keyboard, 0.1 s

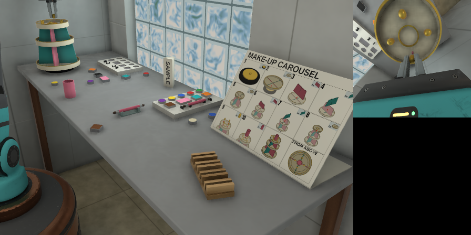R -617 251 1721, 0 100 0, -99 0 -14, 14. Base. Camera 516, 0 43 90, 100 0 0

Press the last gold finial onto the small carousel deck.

> f2 x14
